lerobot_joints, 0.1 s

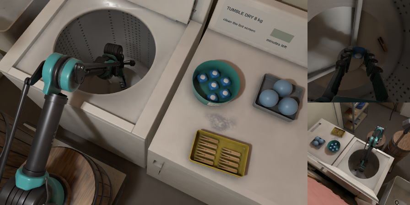R joints -96 65 147 -11 100 67, 188 640 88, 21 -15 -97, 44 -87 23, 30. Camera 582 125 1410, -13 34 -93, 90 43 3
{"j1.pos": -96.1, "j2.pos": 65.3, "j3.pos": 146.8, "j4.pos": -11.3, "j5.pos": 99.9, "j6.pos": 67.4, "grip.pos": 26}

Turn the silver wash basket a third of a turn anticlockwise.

{"j1.pos": -94.5, "j2.pos": 65.4, "j3.pos": 147.7, "j4.pos": -18.6, "j5.pos": 96.7, "j6.pos": 72.4, "grip.pos": 25}
